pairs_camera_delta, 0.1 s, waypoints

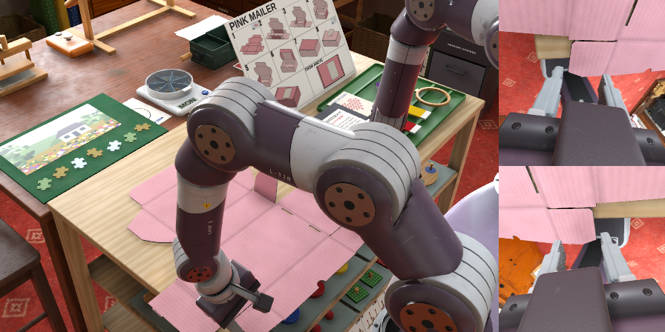R 242 110 1214, -16 94 30, 64 -13 76, 50. L -1 269 1013, 35 61 71, 64 -71 29, 50. Base. Camera 1689, 0 -78 -63

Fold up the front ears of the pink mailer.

R: position x=+4 y=+12 z=+4 rotation rx=-0.1 ry=-0.3 rz=+0.0 | L: position x=+8 y=+11 z=+5 rotation rx=+0.0 ry=+0.0 rz=+0.1 | base forward=+0 left=+0 turn_left=+0.0
